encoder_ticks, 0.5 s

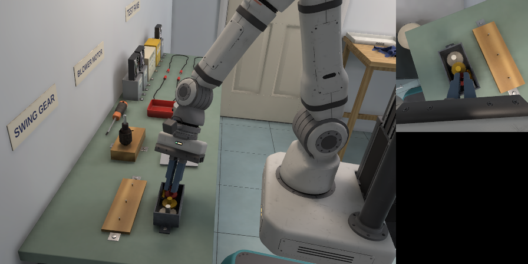R joints -17 10 139 57 30 67, 399 198 54, 9 46 -88, 98 -18 0, 6. Torso joints 391. Camera 254 823 589, 13 -85 -51, -98 -19 7
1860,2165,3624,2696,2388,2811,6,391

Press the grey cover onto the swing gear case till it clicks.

1860,2165,3624,2696,2388,2810,16,391
